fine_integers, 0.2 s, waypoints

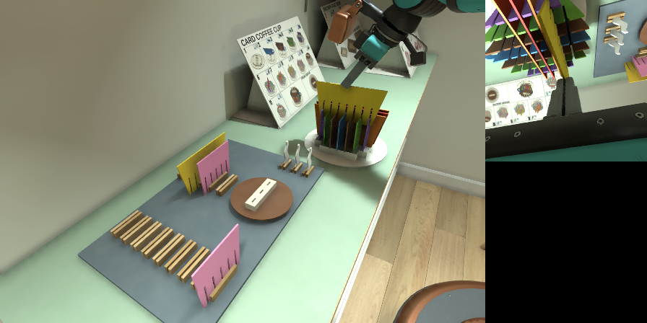R 509 -313 202, 49 -11 -87, 22 97 0, 2. Camera 502 420 462, 31 -76 -57, -94 -34 -5
50864,-31320,20162,2966,26052,-790,166

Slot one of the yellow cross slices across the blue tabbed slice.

50823,-31334,14183,3135,25998,-916,31
